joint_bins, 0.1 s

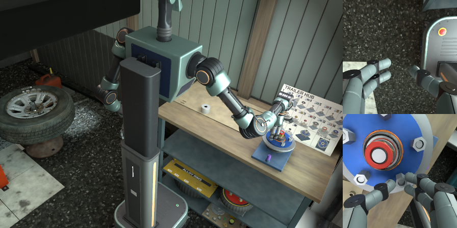R joints 6 47 88 45 -99 150, 421 -513 990, -8 -4 -100, -88 -47 8, 14, tips 0 -16 145, 12 16 146, -12 15 148. L joints -32 8 72 0 -41 89, 105 329 659, -2 12 -99, -8 -99 -12, 30, tips 0 24 145, 12 -23 147, -12 -23 147. Torso joints 886. Base. Camera -889 -731 2028, 64 45 -62, 61 -79 6

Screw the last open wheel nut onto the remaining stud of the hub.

125 129 132 127 131 91 40 128 128 128 128 128 128 128 128 128 128 128 128 128 128 128 60 128 128 128 128 128 128 128 128 128 128 128 128 128
